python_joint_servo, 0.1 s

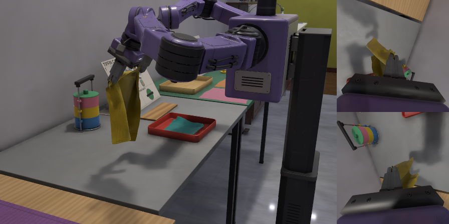R joints 111 5 84 101 -68 -102 39, 457 90 324, 50 0 -87, -87 1 -50, 2. L joints 97 82 96 136 -75 -96 -6, 458 279 324, 50 0 -87, 87 0 50, 2. Torso joints 824. Base. Camera -155 1262 577, 38 -88 -30, -92 -40 1
right.servo_j([1.938, 0.094, 1.461, 1.763, -1.193, -1.784, 0.676])
right.gripper.move(0.002)
left.servo_j([1.690, 1.440, 1.682, 2.368, -1.305, -1.684, -0.113])
left.gripper.move(0.002)
torso.move(0.824)
base.move(0.000, 0.000, 0.000)

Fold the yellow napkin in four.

right.servo_j([1.938, 0.094, 1.461, 1.764, -1.193, -1.784, 0.676])
left.servo_j([1.690, 1.440, 1.682, 2.368, -1.306, -1.684, -0.112])
left.gripper.move(0.001)
